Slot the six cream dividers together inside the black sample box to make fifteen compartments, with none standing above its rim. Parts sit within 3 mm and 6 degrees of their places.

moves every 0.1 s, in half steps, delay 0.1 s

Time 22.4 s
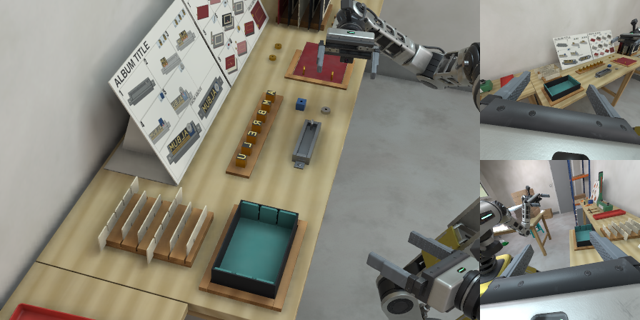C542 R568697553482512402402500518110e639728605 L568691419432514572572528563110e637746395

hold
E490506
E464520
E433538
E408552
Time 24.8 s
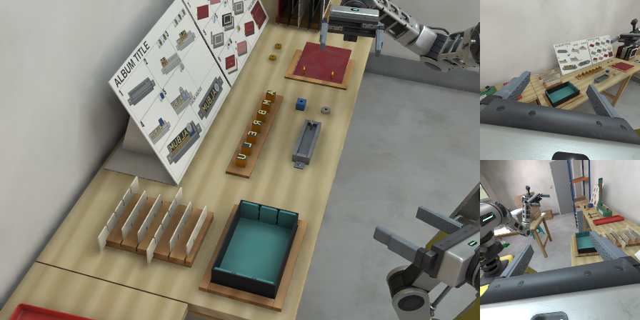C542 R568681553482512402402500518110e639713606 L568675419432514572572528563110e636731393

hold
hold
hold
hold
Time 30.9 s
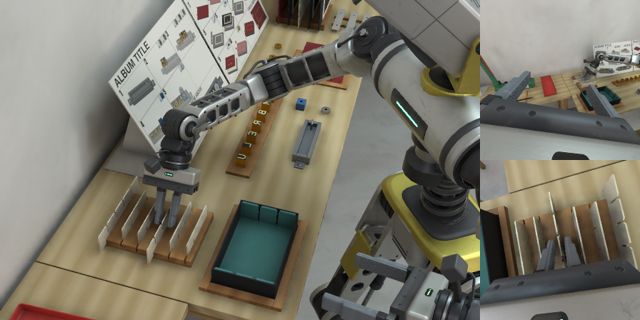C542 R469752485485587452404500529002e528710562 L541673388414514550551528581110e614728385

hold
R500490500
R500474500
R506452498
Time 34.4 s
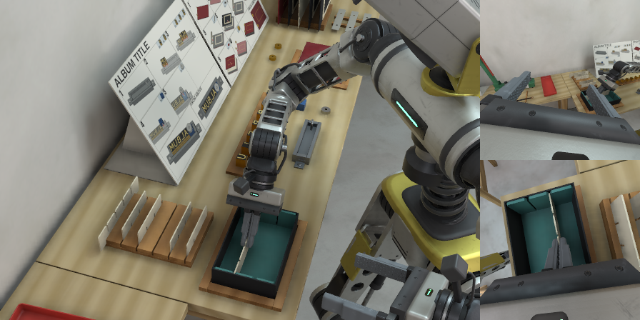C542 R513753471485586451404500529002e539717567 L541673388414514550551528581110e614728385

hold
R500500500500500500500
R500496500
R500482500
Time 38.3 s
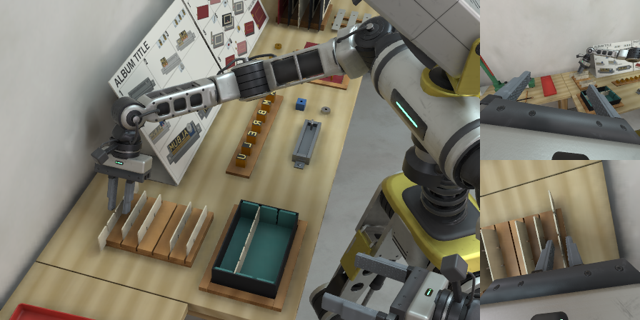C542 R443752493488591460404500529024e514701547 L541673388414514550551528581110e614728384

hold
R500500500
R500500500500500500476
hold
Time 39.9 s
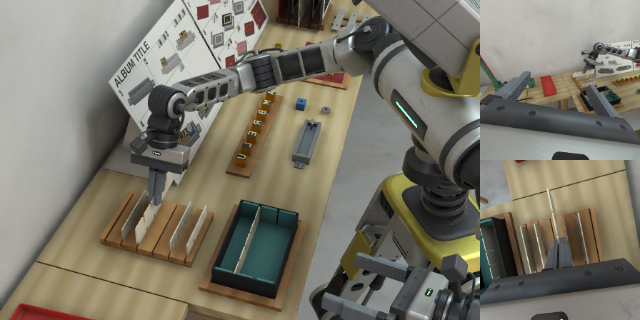C542 R467738486487591460404499529001e520703559 L541673388414514550552528581110e614728384

R603504470
R603504468
R601504468e522524503
R601504468
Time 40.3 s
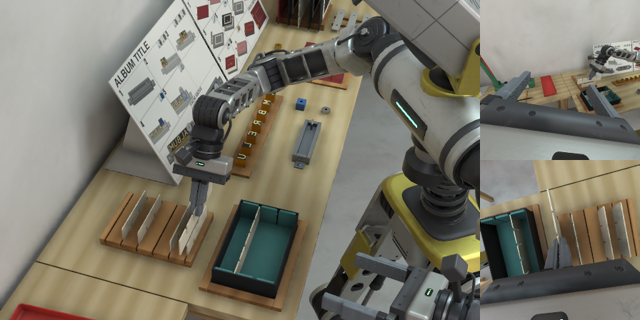C542 R491739478487591460404499529001e527708564 L541672388414514550552528581110e614728384

R601504468
R601502468
R595502472
R583502476
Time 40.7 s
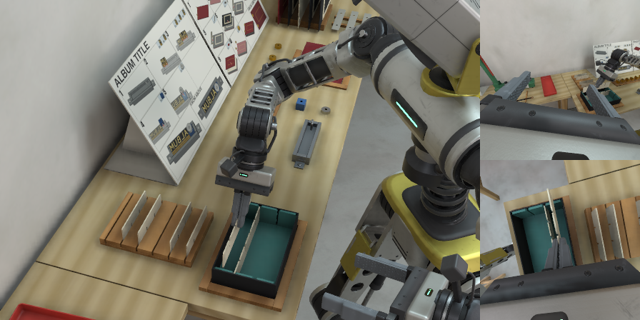C542 R513740472487591460404499529001e530714561 L541673388414514550551528581110e614728384

R564502481
R542500487
R522500493
R510500496
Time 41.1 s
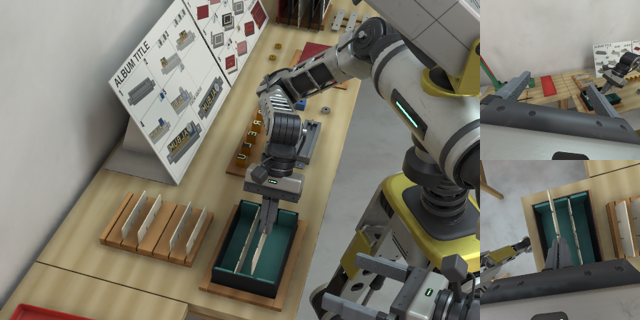C542 R523740469487591460404500529001e531717558 L541673388414514550551528581110e614728384

R504502498
hold
hold
hold
R500508502
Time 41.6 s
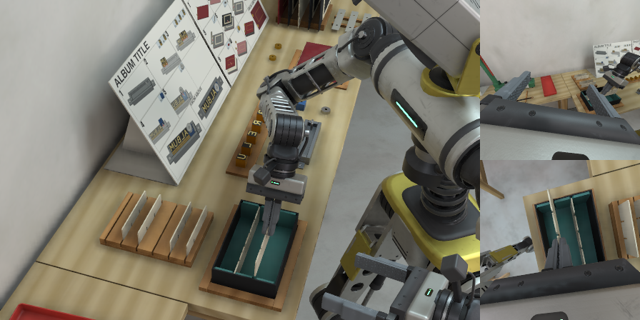C542 R523740469488591460404500529001e532717558 L541673388414514550551528581110e614728384

R500516504
R500526504
R500532502
R500540500
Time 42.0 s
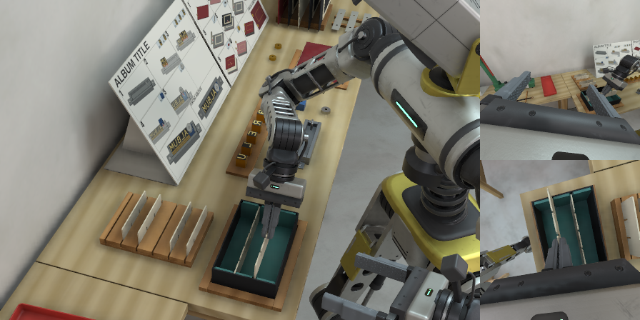C542 R523744469488591460404500529001e533718559 L541673388414514550551528581110e614728384

R500544500
R502540502
R500526502
R500512500
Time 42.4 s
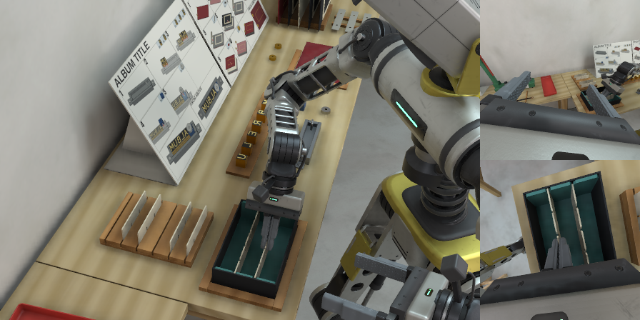C542 R523753469488591460404500529001e536719561 L541673388414514550551528581110e614728384

hold
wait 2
R500500500
R500500500500500500523
hold
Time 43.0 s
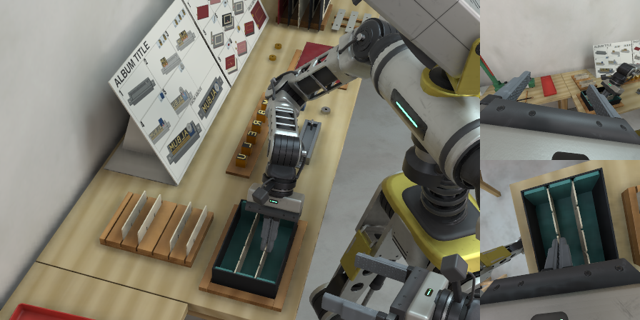C542 R523754469488591460404500529007e537720561 L541673388414514550551528581110e614728384

hold
hold
R500490500
R500472500
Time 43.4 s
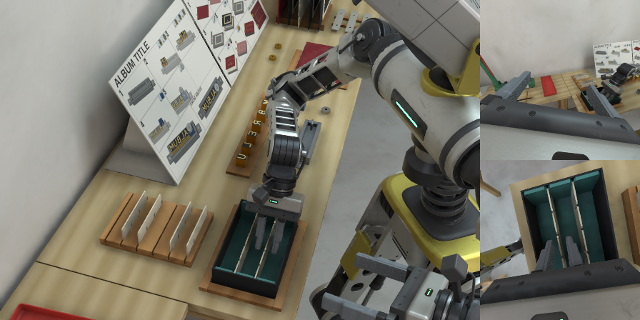C542 R523753469488591460404500529024e537719561 L541673388414514550551528581110e614728384

R490452502
R472438507
R448448517
R421478526
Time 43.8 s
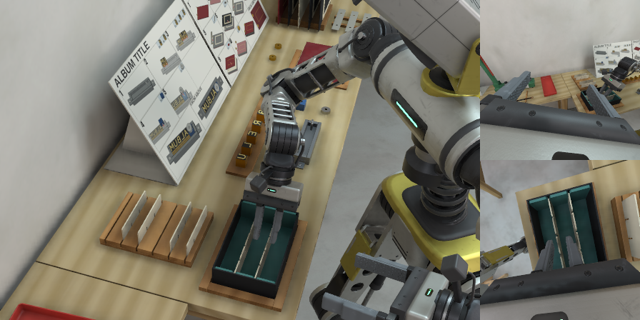C542 R521744470487591460404500529024e533717560 L541673388414514550551528581110e614728384

R405500532
R399508534
R405508530
R417506526
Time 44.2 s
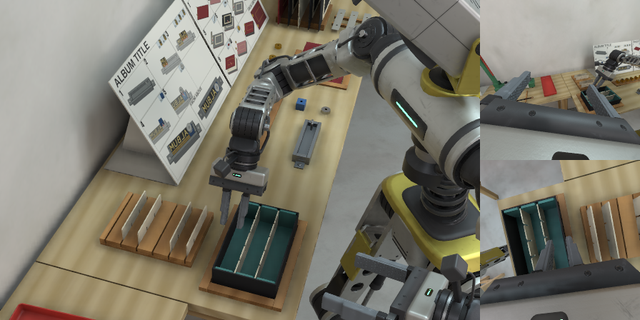C542 R499742477488591460404500529024e529710565 L541673388414514550551528581110e614728384

R438504521
R458504515
R476502507
hold
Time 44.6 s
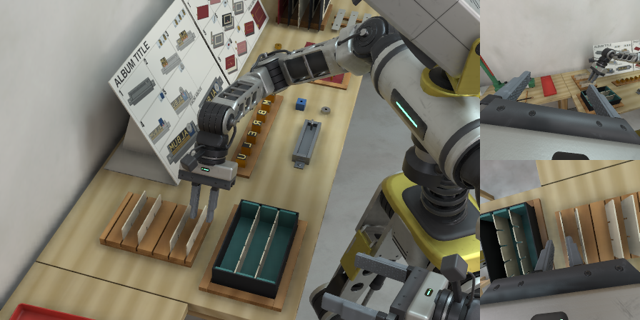C542 R487743481488591460404500529024e527708565 L541673388414514550551528581110e614728384

R498500500
R500500500498500500500
hold
hold
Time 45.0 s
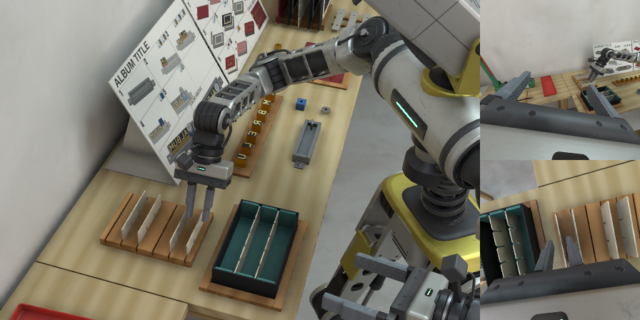C542 R487743481488590459404500529024e527708566 L541673388414514550551528581110e614728384

hold
R498512496
R496522492
R498534492
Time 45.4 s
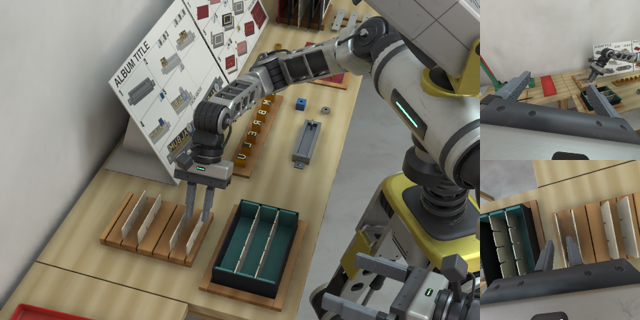C542 R486744481488590459404500529024e528708565 L541673388414514550551528581110e614728384

R498538496
R500532500
R500522500
hold
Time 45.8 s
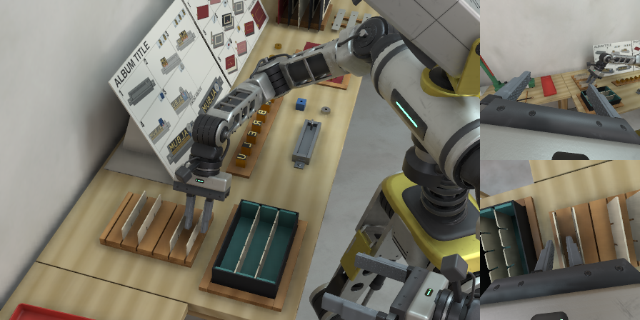C542 R486751480488590459404500529024e529710564 L541673388414514550551528581110e614728384

hold
R500500500
R500500500502500500476
hold
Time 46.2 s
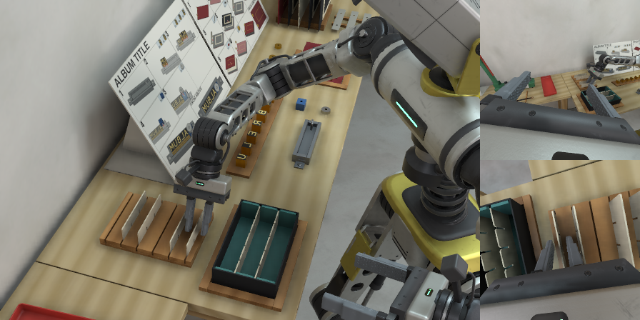C542 R486753480488590459404500529024e529711564 L541673388414514550551528581110e614728384

hold
hold
R500488500
R500468500
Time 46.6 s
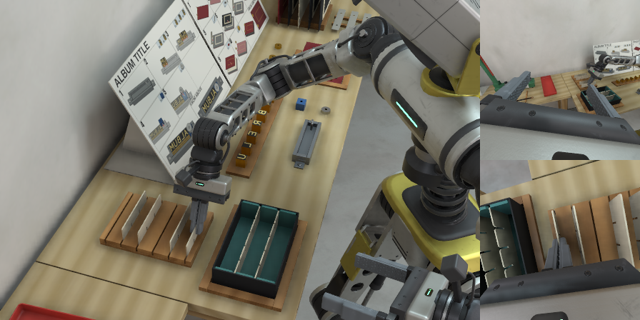C542 R486753480488591460404500529002e529710564 L541673388414514550551528581110e614728384

R502446498500506500500
R508432492500514500500e488492494
R512440486500524500500
R518470482500532500500
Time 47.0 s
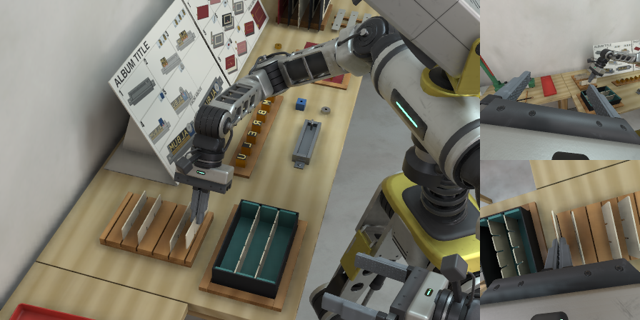C542 R487740479485591461407500536002e526709563 L541673388414514550551528581110e614728384

R520492480500538500500
R523502479500540500500
R523502479500540500500
R523502479500540500500
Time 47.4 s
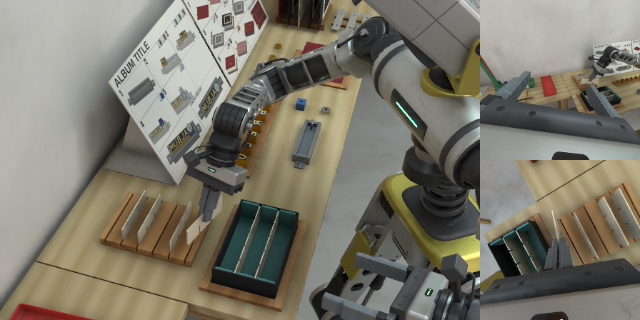C542 R492738474474591466420500560002e527713557 L541673388414514550551528581110e614728384

R522502481500538500500
R522502481500538500500
R522502481500540500500e493508462
R522502481500540500500e481492466
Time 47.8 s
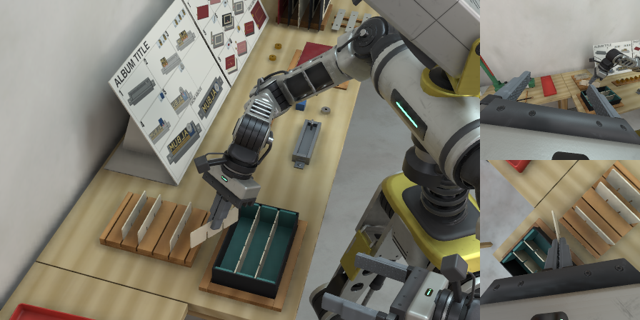C542 R496739471467591474438500578002e527716551 L541673388414514550551528581110e614728384

R522502481500540500500e475484465
R524502481500540500500e475482459
R524502483500540498500e475482457
R524502483500538498500e477482453
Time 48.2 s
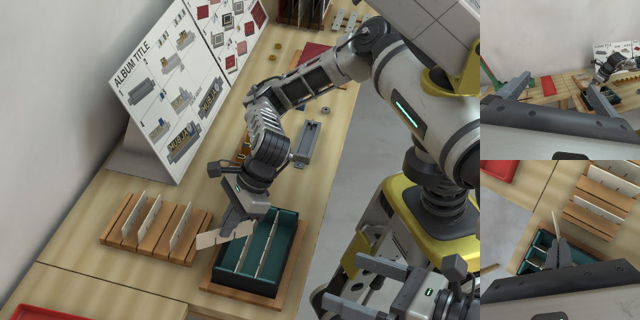C542 R501739466460590485464500593002e523714543 L541672388414514550551528581110e614728384

R524502481500538500500e479482452
R524502481500540500500e481480448
R524502483500540500500e485480448
R526502483500540498500e487480448
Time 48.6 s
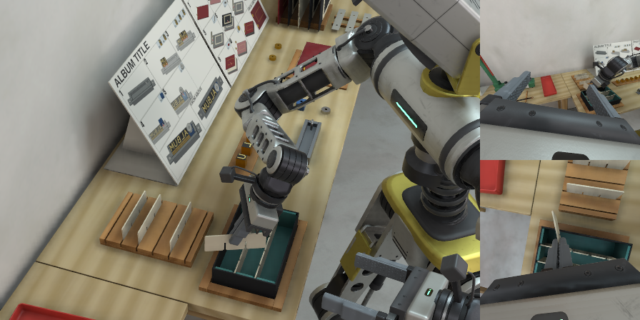C542 R506740462458591497492500600002e518710533 L541673388414514550551528581110e614728384

R524500483500538500500e489478450
R522502483500534500500e487472454
R518502486500526500500e487470466
R512500492500518498500e491478478
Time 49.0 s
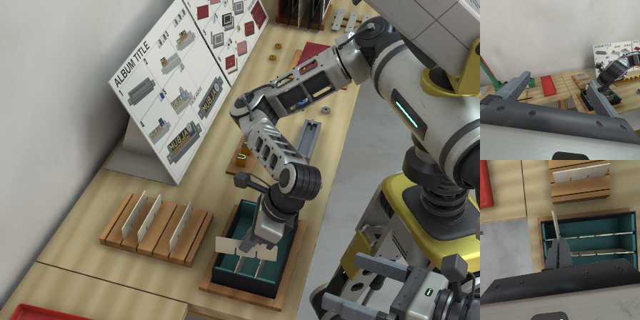C542 R512740458459591510523500597002e515703520 L541673388414514550551528581110e614728384

R506500496500510498500e492484488
hold
Re496490498
hold
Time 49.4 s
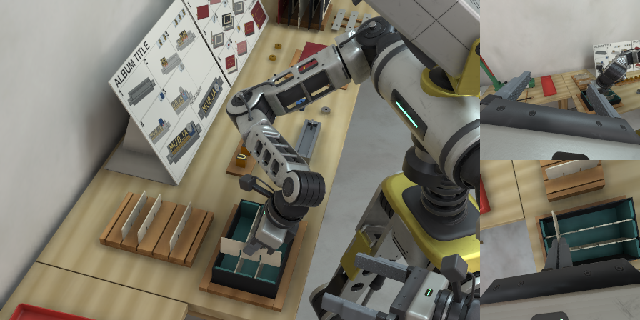C542 R513740457460591512529500596002e513701519 L541673388414514550551528581110e614728384

hold
hold
R502508502
R502518502500500502500e496494504
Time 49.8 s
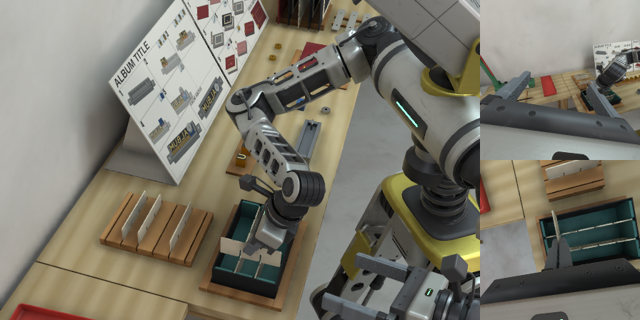C542 R513740457460591512529500596002e513700519 L541673388414514550551528581110e614728384

R500526502e492486502
R500532500e490484500
R500540500e494488500
R500544500e496490498
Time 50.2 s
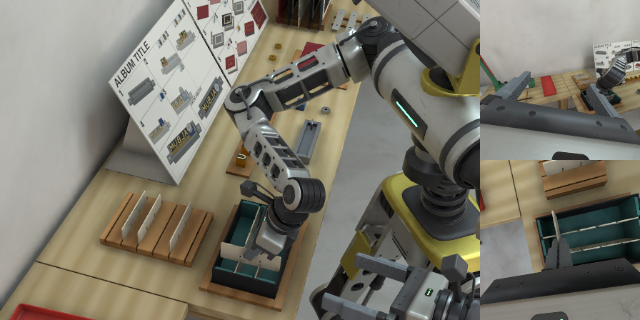C542 R513745458459590512529500596002e512698519 L541673388414514550551528581110e614728384

R500536500e496490498
R500524500e496492498
R500510500
hold
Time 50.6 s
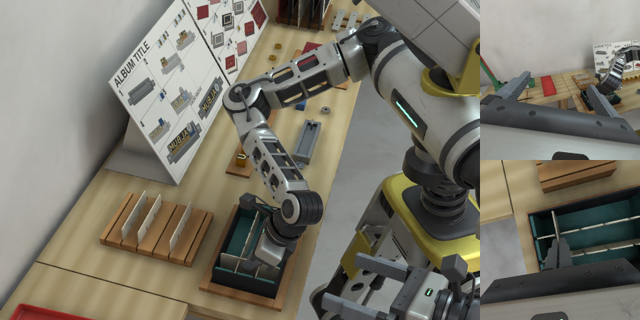C542 R513753458459590512529500596002e511696519 L541673388414514550551528581110e614728384

R500500500
hold
R500500500500500500522
hold
hold
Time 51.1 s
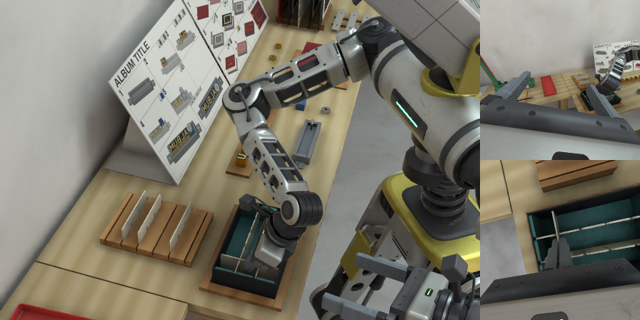C542 R513754458459590512529500596013e511696519 L541673388414514550551528581110e614728384

hold
R500496500
R500480500e490476496
R498460500e482454496
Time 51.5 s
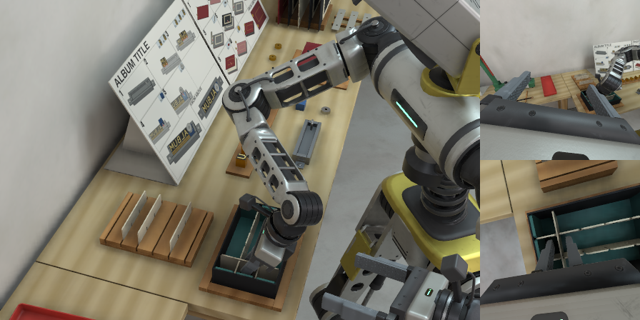C542 R513753458459590512529500596024e511696519 L541673388414514550551528581110e614728384

R492442504500492500500e476434503
R484438512500482500500e475434521
R476460517500470500500e481452540
R469488521500464500500e487470554
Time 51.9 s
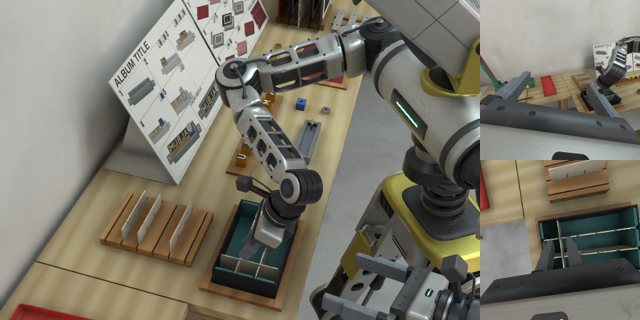C542 R511741459458590508520500598024e507684520 L541673388414514550551528581110e614728384

R467502521500462500500
R465504521500460500500
R467502521500460500500
R467502523498462502500
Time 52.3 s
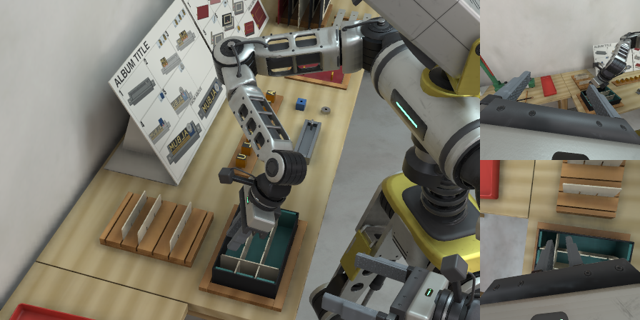C542 R503741464457590494487500599024e505678535 L541673388414514550551528581110e614728384

R467502523498462502500
R469504521500460500500
R469504521500460500500
R467502523500462500500
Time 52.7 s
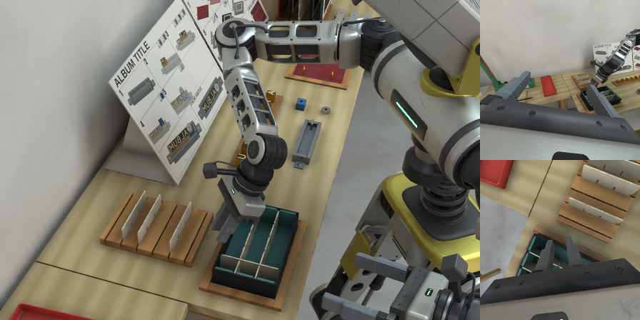C542 R497742469460590483462501592024e506676545 L541672388414514550551528581110e614728384

R469502523500462500500
R469504523498460502500
R469504523498460502500
R469502523500460500500
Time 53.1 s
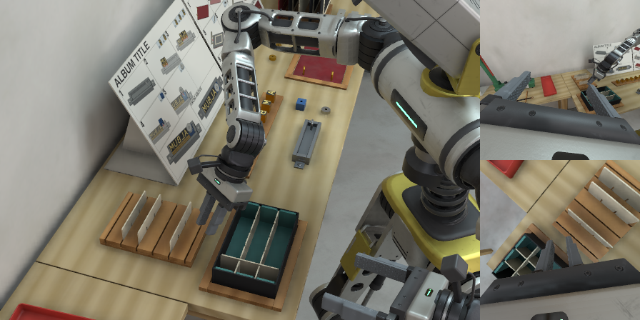C542 R490742474466589471437501577024e509673557 L541673388414514550551528581110e614728384

R469502523500460500500
R471502523500460500500
R471502523500460502500
R471502523498462502500
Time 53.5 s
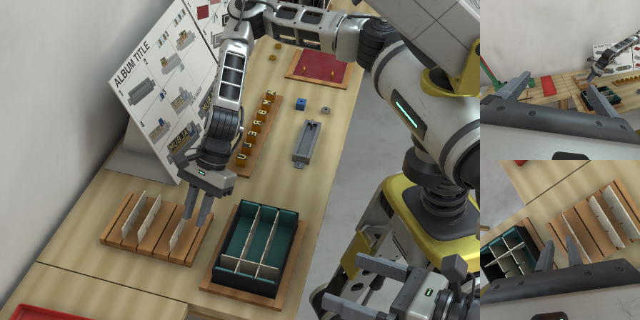C542 R484743479476589463417501556024e512670565 L541673388414514550551528581110e614728384

R473504521498464502500
R478502517500468500500
R484502514500478500500
R490502510500486500500
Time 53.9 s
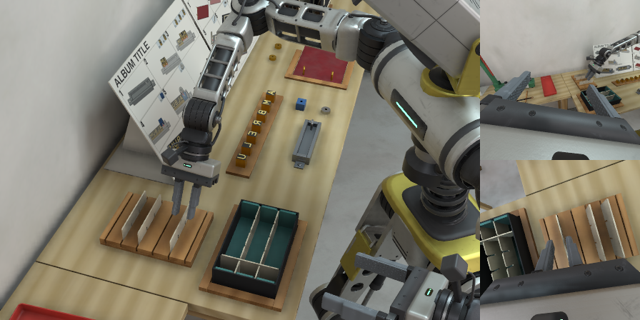C542 R478743483486589457405501533024e514670569 L541673388414514550551528581110e614728384

hold
hold
hold
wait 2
R500510494502498502500
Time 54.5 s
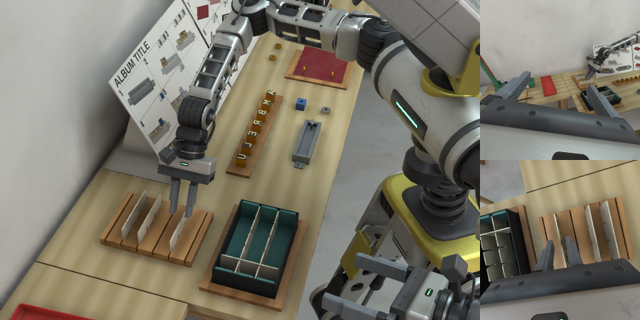C542 R478744484487589456405501530024e514670569 L541673388414514550551528581110e614728384

R498520490
R498532492500498500500
R498536498e494510488
R500532500
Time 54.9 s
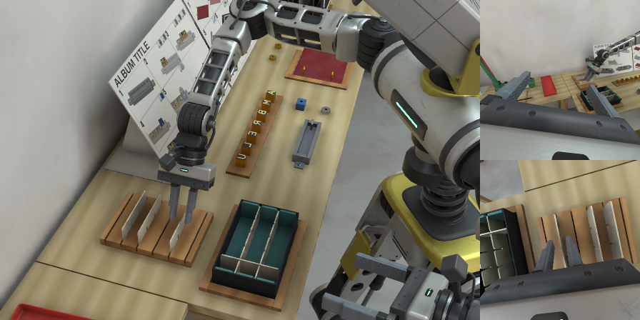C542 R477749482487589457404500529024e513672566 L541673388414514550551528581110e614728384

R500520498
hold
R500502500
R500500500500500500476
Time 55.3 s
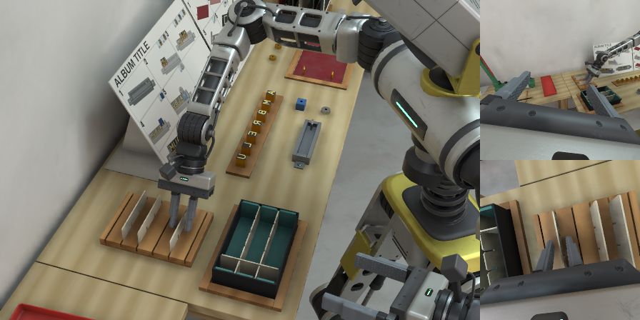C542 R477752482487589457404500529024e512673565 L541673388414514550551528581110e614728384

hold
hold
hold
R500496500
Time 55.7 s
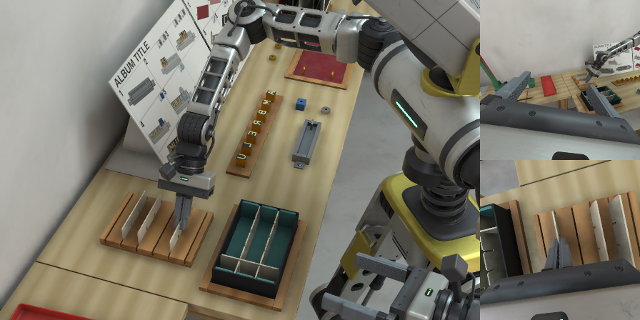C542 R477752482487589457404500529002e512673565 L541673388414514550551528581110e614728384

R500478500
R502458500500502500500
R508438496500510500500
R514430492500518500500
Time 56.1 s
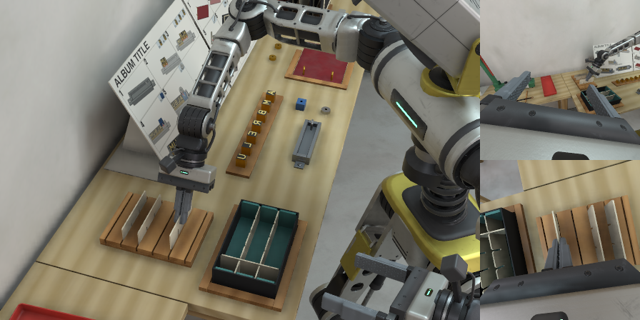C542 R478746482486589457405500530002e513671567 L541673388414514550551528581110e614728384

R522452489500528500500
R528482487500536500500
R530500485500540500500
R532502485500540500500
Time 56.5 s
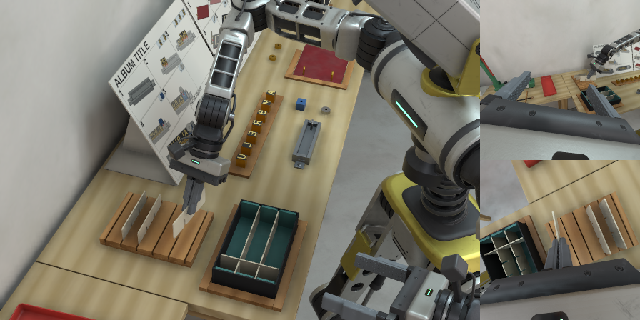C542 R484738479475589462416499554002e513667567 L541673388414514550551528581110e614728384

R532502487500540500500e489504478
R532502487500540500500
R532502487500540498500
R532502487500540498500
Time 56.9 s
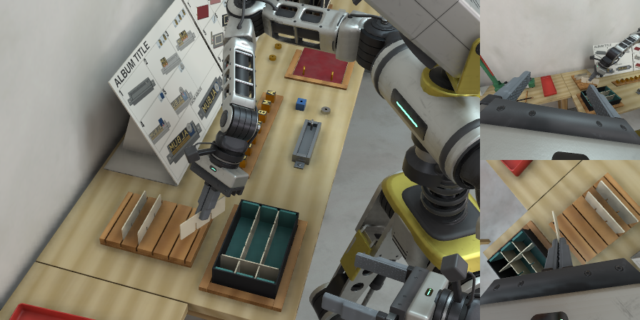C542 R490738477466589469432500573001e511668564 L541672388414514550551528581110e614728384

R532502487500540500500
R534502487500540500500
R534502487500540500500
R534502487500540500500e485514444
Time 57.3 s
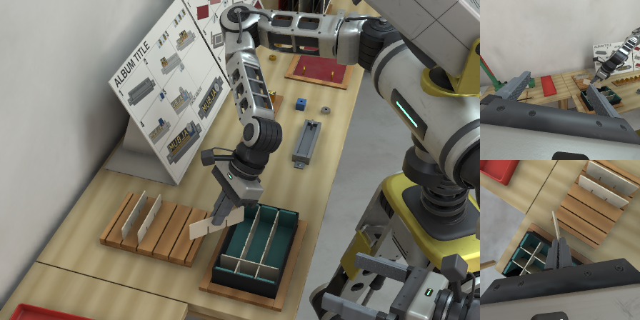C542 R497739474459589480457500590001e508672555 L541673388414514550551528581110e614728384

R532502487500540500500e487512440
R534502489500538500500e489512444
R534502489500538500500e493518442
R534502487502540500500
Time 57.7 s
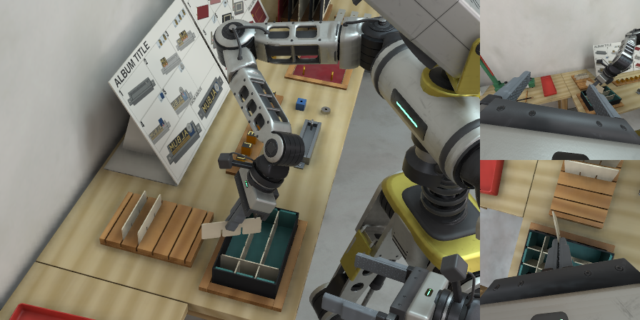C542 R505739471455589494488500599001e505676540 L541673388414514550551528581110e614728384

R536500487502540500500
R536502489500538500500
R532502491500536500500e501508450
R528502491500532500500e499492454
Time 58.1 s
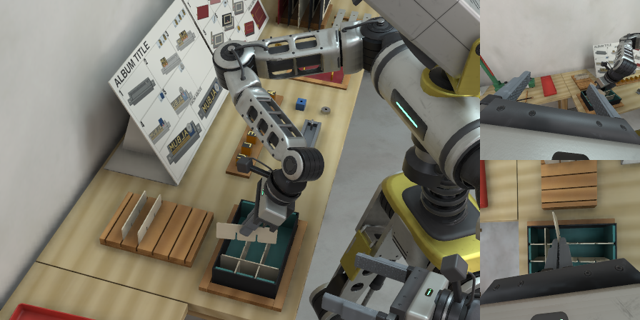C542 R513740468455589508517500599001e505680528 L541672388414514550551528581110e614728384

R520500492500522500500e499486466
R512500496500514500500e501488476
R506500498e498486488
Re498484492
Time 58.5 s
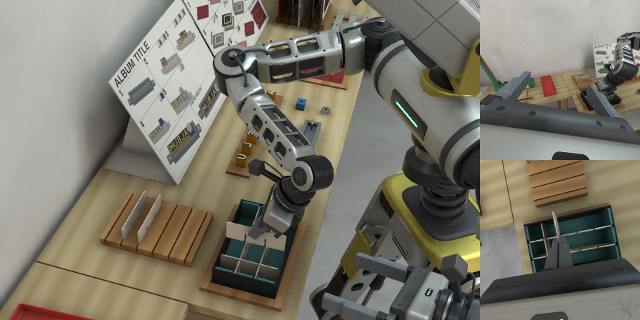C542 R516739467456589513529500596001e505678522 L541672388414514550551528581110e614728384

R500500500500500498500
R500500500
hold
hold
